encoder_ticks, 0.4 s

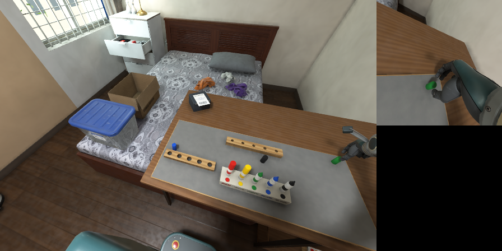R joints 64 51 -71 38 64 -43 28, 661 -566 859, -1 0 -100, 83 -56 -1, 33, tips 15 23 124, 24 71 125, 7 71 125, -10 41 66, -21 39 60. Torso joints 728. Base. Camera 129 18 1446, 63 21 -75, 31 -95 0
2781,2631,1239,2482,2779,1561,2371,33,15,23,124,24,71,125,7,71,125,-10,41,66,-21,39,60,728,0,0,2048

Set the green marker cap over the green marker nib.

2781,2624,1240,2469,2778,1567,2366,33,14,23,124,24,70,125,7,71,125,-10,41,66,-21,39,60,728,0,0,2048
